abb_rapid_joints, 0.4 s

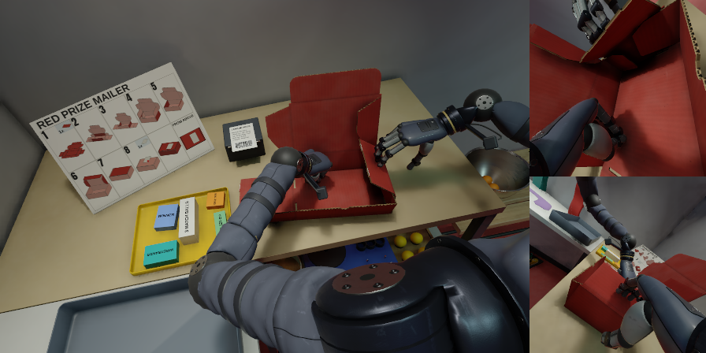R joints 26 36 -33 98 91 -61 -55, 490 -90 98, 8 38 -92, 17 91 38, 74, tips 15 3 124, 21 92 126, 4 93 125, -12 91 122, -27 92 108. L joints 42 33 -58 86 60 -47 -32, 574 96 15, 22 3 -97, -38 92 -6, 0, tips 8 -39 122, 19 -36 119, 6 -50 124, -13 -47 121, -27 -47 108. Torso joints 730. Base. Camera 7 307 739, 66 -8 -75, -26 -96 -13
T_ROB_R: MoveAbsJ [26.4,36.4,-33.3,98.2,90.6,-60.9,-55.4], vmax, fine, tool0;
T_ROB_R: g_MoveTo 74.5;
T_ROB_R: Set_thumb [15.0,2.9,124.4];
T_ROB_R: Set_index [21.2,91.7,125.5];
T_ROB_R: Set_middle [4.4,93.1,124.9];
T_ROB_R: Set_ring [-12.4,91.5,121.8];
T_ROB_R: Set_little [-27.0,91.6,108.3];
T_ROB_L: MoveAbsJ [41.7,32.9,-58.3,86.3,60.2,-46.9,-32.4], vmax, fine, tool0;
T_ROB_L: g_MoveTo 0.0;
T_ROB_L: Set_thumb [8.3,-38.6,121.5];
T_ROB_L: Set_index [19.5,-35.7,119.5];
T_ROB_L: Set_middle [5.8,-50.4,124.3];
T_ROB_L: Set_ring [-12.5,-46.7,121.0];
T_ROB_L: Set_little [-26.6,-47.1,108.4];
Set_torso [730.4];
Set_base [0.0,0.0,0.0];

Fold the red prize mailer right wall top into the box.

T_ROB_R: MoveAbsJ [31.7,33.8,-41.5,94.5,78.0,-64.0,-47.2], vmax, fine, tool0;
T_ROB_R: g_MoveTo 67.7;
T_ROB_R: Set_thumb [14.9,2.8,124.4];
T_ROB_R: Set_index [21.2,90.3,125.7];
T_ROB_R: Set_middle [1.8,98.5,125.8];
T_ROB_R: Set_ring [-12.4,91.5,120.8];
T_ROB_R: Set_little [-28.0,92.6,108.3];
T_ROB_L: MoveAbsJ [41.3,32.0,-58.9,83.7,61.7,-46.1,-34.6], vmax, fine, tool0;
T_ROB_L: Set_thumb [18.3,-68.6,108.5];
T_ROB_L: Set_index [18.3,-29.6,115.7];
T_ROB_L: Set_middle [4.7,-40.3,119.7];
T_ROB_L: Set_ring [-11.7,-43.4,119.4];
T_ROB_L: Set_little [-26.6,-47.6,109.2];
Set_torso [729.6];
Set_base [0.2,0.0,0.1];
